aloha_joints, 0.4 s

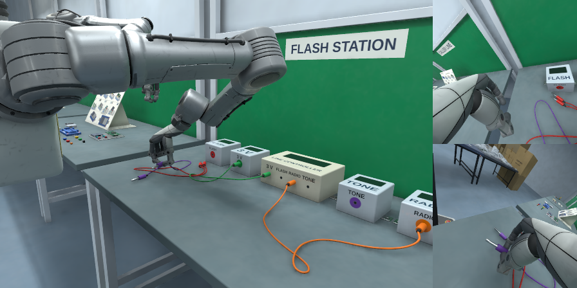R joints 90 32 -103 93 -49 38 119, 463 91 61, -3 -4 -100, -39 92 -2, 0, tips 18 42 121, 19 64 122, 7 47 69, -11 45 61. L joints 101 74 -83 123 -105 94 -70, 524 246 254, 3 -5 -100, -77 -64 1, 9, tips 17 -33 122, 18 -69 124, 7 -47 80, -11 -43 71. Torso joints 670. Base. Camera -13 -731 376, 63 73 -25, 76 -65 0
[1.766, 1.294, -1.449, 2.152, -1.833, 1.637, -1.221, 0.08, 0.017, -0.033, 0.122, 0.018, -0.069, 0.124, 0.007, -0.047, 0.080, -0.011, -0.043, 0.071, 1.574, 0.562, -1.790, 1.619, -0.850, 0.663, 2.070, 0.00, 0.018, 0.042, 0.121, 0.019, 0.064, 0.122, 0.007, 0.047, 0.069, -0.011, 0.045, 0.061, 0.670, 0.000, 0.000, 0.000]

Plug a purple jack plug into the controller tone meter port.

[1.766, 1.295, -1.449, 2.153, -1.833, 1.637, -1.221, 0.09, 0.018, -0.033, 0.122, 0.018, -0.069, 0.124, 0.007, -0.047, 0.080, -0.011, -0.043, 0.071, 1.524, 0.602, -1.726, 1.468, -0.834, 1.181, 1.441, 0.00, 0.022, 0.075, 0.101, 0.027, 0.031, 0.098, 0.007, 0.048, 0.068, -0.011, 0.047, 0.060, 0.670, 0.000, 0.000, 0.000]
